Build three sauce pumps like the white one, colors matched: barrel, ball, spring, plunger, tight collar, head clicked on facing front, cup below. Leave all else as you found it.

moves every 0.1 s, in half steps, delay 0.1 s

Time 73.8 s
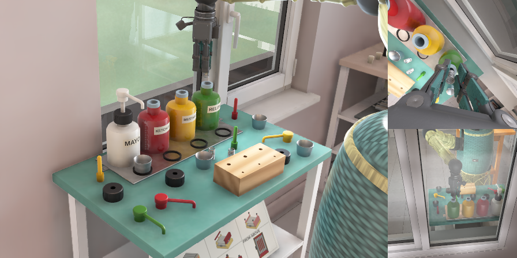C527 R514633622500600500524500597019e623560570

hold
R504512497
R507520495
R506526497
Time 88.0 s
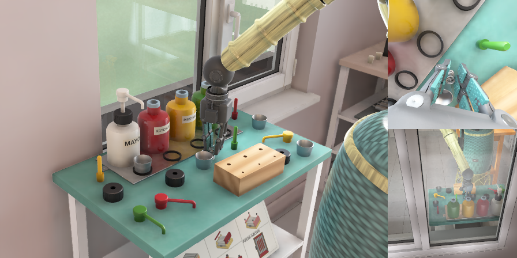C527 R524675571500600500593500463019e610536547

R477430507e516482488
R463418511e510486488
R454416515e500488488
R444418516e490492487
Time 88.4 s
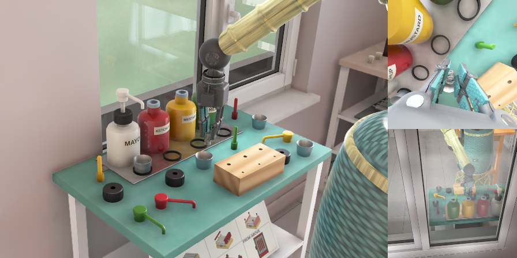C527 R520662572500600500593500463019e613532544

R440420519502500500500e480498489
R434426519
R430432522
R422440523
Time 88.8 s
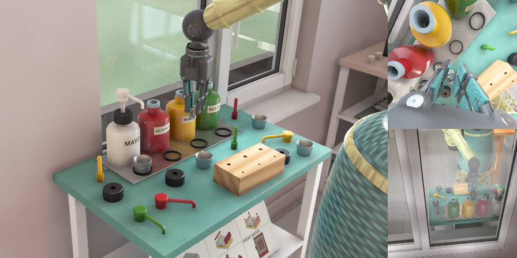C527 R507644576501600500593500463019e609532542

R419448526e445524500
R419466526e440534504
R425480525
R442494516
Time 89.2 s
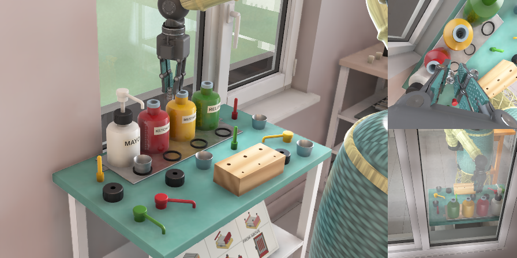C527 R490633581501600500593499463019e597536541

R463500509
R484502504
hold
R500500500
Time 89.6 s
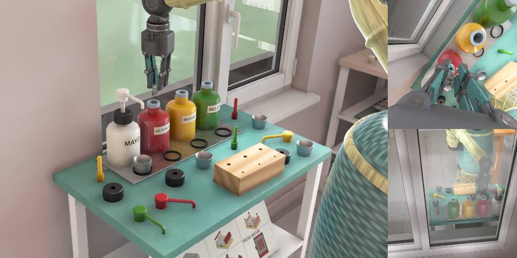C527 R482632584501600500593499463019e589541541

hold
R500502500
R496510499
R493518495
R494524497
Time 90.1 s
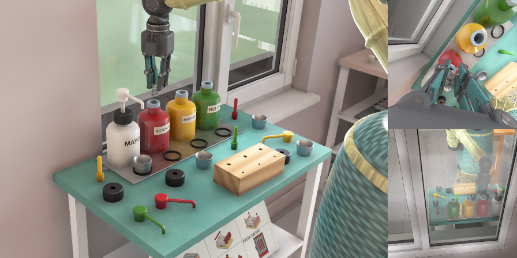C527 R481633584500600500593500463019e589541541

R498526498
R500526500
R500524500500500502500
R500520500e502510512
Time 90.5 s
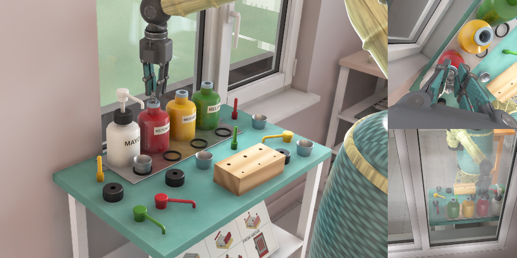C527 R480639583500600500593500463019e587543542

R502518500
R500512500
hold
hold
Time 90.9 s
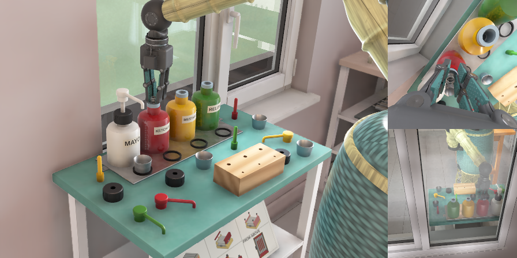C527 R481643584500600500593500463019e587545543

hold
R502500500500500500512
hold
hold
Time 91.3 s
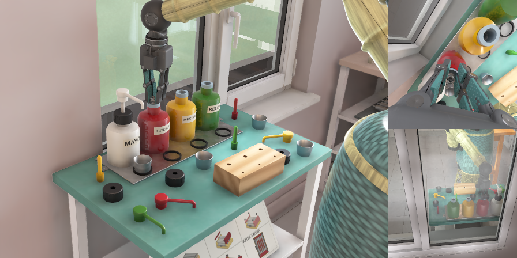C527 R481643583500600500593500463022e587545543

hold
R498496500
R498486498
R497470496
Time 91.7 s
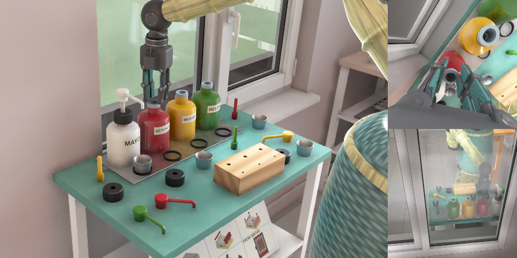C527 R481642583500600500593500463031e587545543

R490444483
R479424469
R466418448e487476465
R459426437e481480462
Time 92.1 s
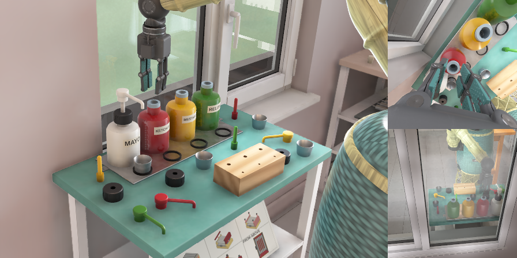C527 R478632580500600500593501463031e587541539

R452440428e470484458
R444450419500500500503e463488455
R441468411
R441488411
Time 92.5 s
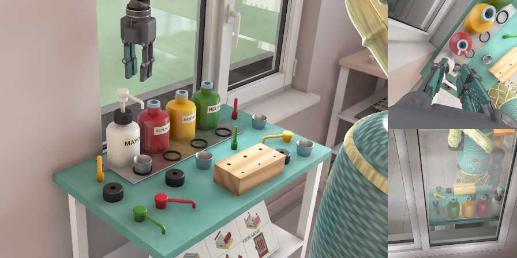C527 R468618565500600501593500463032e582537530

R443516413
R444542419e451518470
R454566432
R465586448498500500500
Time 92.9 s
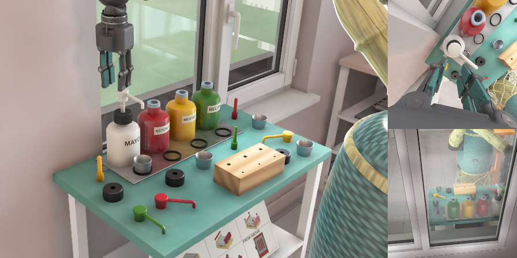C527 R456620546500600501593500463034e571538520

R475596463
R482604472e466534505
R490602483e473534510
R495592491e477532509
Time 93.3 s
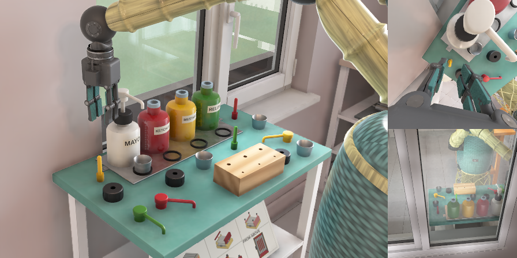C527 R450640537500600500593500463034e563545519

R499568496e485524508
R500542498e491516505
R500518500
hold
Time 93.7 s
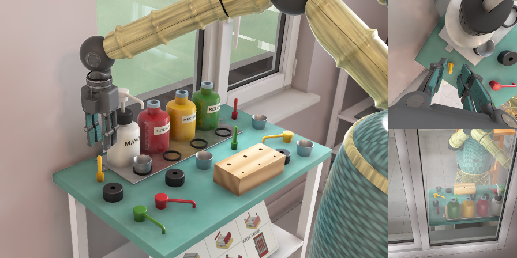C527 R449656536500600500593500463034e559550520

hold
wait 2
R500512498500500500491
R499526496
R499540496
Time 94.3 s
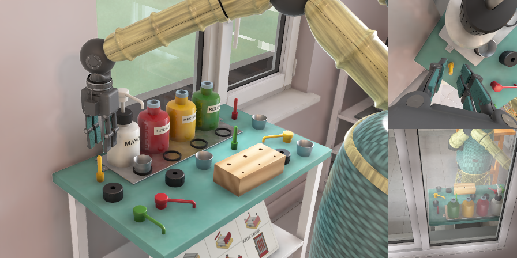C527 R449657536500600500593500463034e558551520

R500546498
R500538500
R500524502
hold
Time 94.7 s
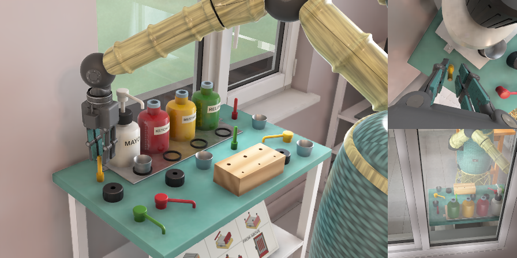C527 R449666535500600500593500463025e556554521

hold
R500500500500500500483
hold
hold
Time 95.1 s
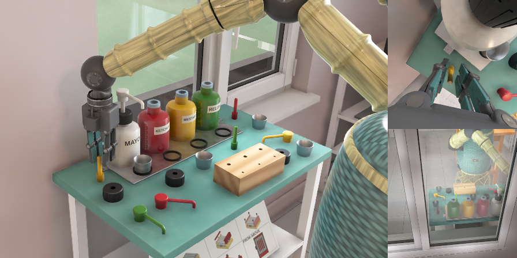C527 R449667535500600500593500463024e555555521

hold
R500496498
R500484498e504494501
R500466500e510486501
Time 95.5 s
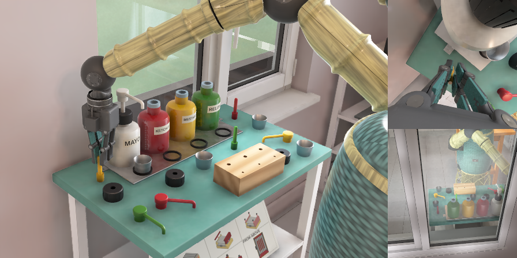C527 R449667535500600500593500463010e555555521

R502438502e518474496
R502414502e523466491
R503396504e527462490
R505390505e529462490
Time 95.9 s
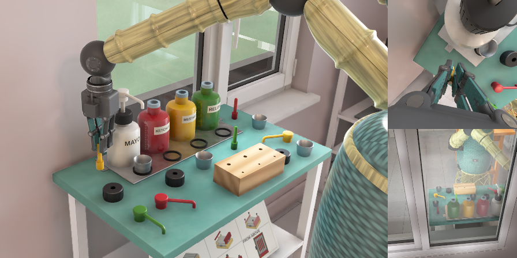C527 R449655536500600500593500463010e559550520

R510390511e529462492
R512390516e531464494
R519392524e532468498
R525398531e535472501
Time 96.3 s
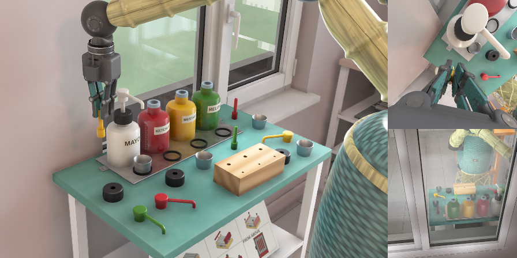C527 R451631538500600500593500463010e566541518

R532406544e538472511
R542416555e543474516
R554436567e548480526
R561458576e551486533
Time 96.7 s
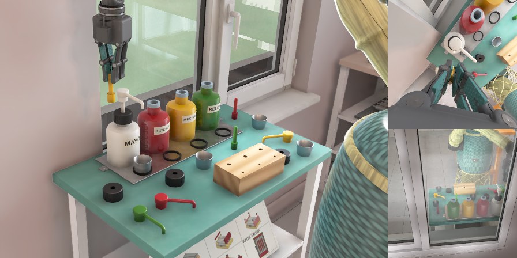C527 R458611547500600500593500463010e574535520

R567482586e552490539
R569502587e552494543
R567516586e551500545
R567526586e547506546
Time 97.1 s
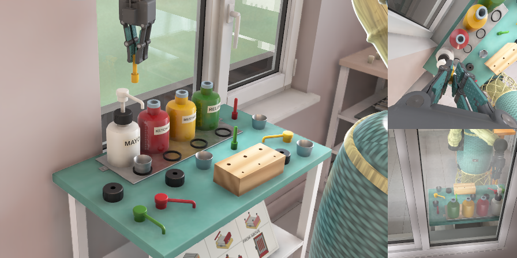C527 R472606565500600500593500463010e586533528

R566536584e545510544
R564538582e542512543
R564540580e542514543
R561542578e540516543
